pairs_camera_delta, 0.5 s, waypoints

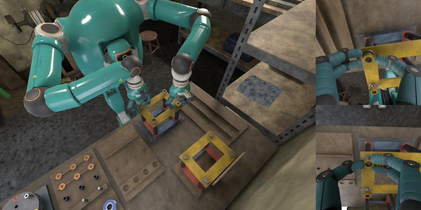R -79 8 711, 5 60 80, 74 -56 38, 11, tips 0 -15 129, 12 12 130, -12 14 131. L 95 1 709, 5 60 80, -90 37 -23, 23, tips 0 21 129, 12 -19 131, -12 -20 130. Base. Camera 705, -5 -60 -80

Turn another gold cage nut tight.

R: position x=+2 y=+0 z=+1 rotation rx=+3.1 ry=+40.3 rz=+53.7 grip=-11 thumb thumb_x=+0 thumb_y=+5 thumb_z=-3 index index_x=+0 index_y=-5 index_z=-2 middle middle_x=+0 middle_y=-6 middle_z=-4 | L: position x=+0 y=-1 z=+0 rotation rx=-3.1 ry=-40.1 rz=-52.6 grip=-1 thumb thumb_x=+0 thumb_y=+0 thumb_z=+0 index index_x=+0 index_y=+0 index_z=+0 middle middle_x=+0 middle_y=+0 middle_z=+0 | base forward=+0 left=+0 turn_left=+0.0
